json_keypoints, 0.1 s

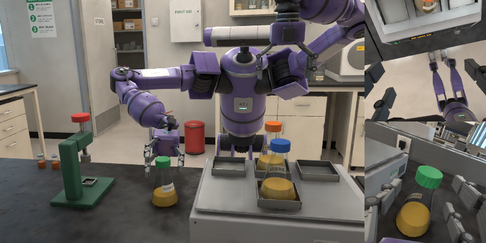R 692 -235 1012, 97 17 -17, 19 -98 8, 84. L 548 116 1249, 0 0 -100, 0 -100 0, 128. Camera 1524 -10 1390, -94 -19 -27, -18 98 -3
{"right": {"points": [575.4, -255.4, 1032.3, 682.1, -184.0, 1007.6, 701.5, -285.4, 1015.7]}, "left": {"points": [548.3, 116.1, 1369.4, 548.4, 42.1, 1249.4, 548.4, 190.1, 1249.5]}}

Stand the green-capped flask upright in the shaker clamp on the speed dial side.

{"right": {"points": [592.3, -252.8, 1026.5, 699.0, -181.5, 1001.6, 718.4, -283.0, 1009.7]}, "left": {"points": [548.5, 116.0, 1369.3, 548.5, 42.0, 1249.3, 548.5, 190.0, 1249.3]}}
